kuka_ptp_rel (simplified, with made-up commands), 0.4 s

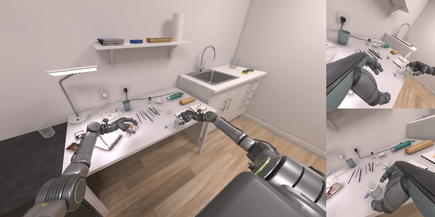R joints 6 54 85 88 -37 28, 658 -535 81, 38 73 -57, 89 -46 0, 39, tips 18 17 148, 18 94 149, 7 52 89, -12 48 78, -25 47 71. L joints 57 -7 39 68 -64 -5, 735 -188 113, -47 -75 -47, -85 53 0, 66, tips 18 -14 148, 28 -98 149, 8 -98 149, -12 -48 79, -26 -46 71. Torso joints 667. Head -32 34. Camera 131 -51 674, 70 -44 -56, -53 -85 0

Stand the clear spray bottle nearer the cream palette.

R: PTP_REL {A1 0.52, A2 -1.51, A3 -0.25, A4 -1.76, A5 -0.18, A6 0.29}
L: GRIP(66.6)
